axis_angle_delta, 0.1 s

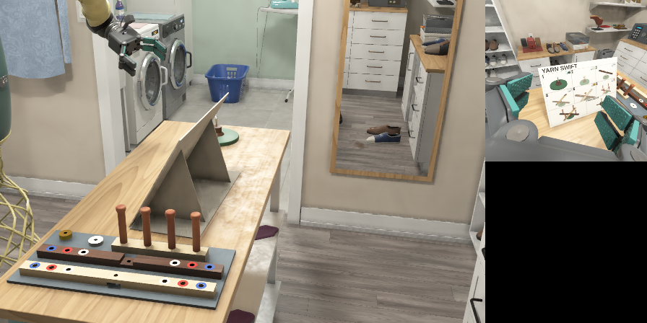R 636 14 351, 73 -52 -45, -65 -73 -22, 112. Camera 891 -1576 715, 2 92 -40, 100 -1 1

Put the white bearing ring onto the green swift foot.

position: 0.7 -2.1 -0.6; rotation: 0.27 0.95 0.14 3.6
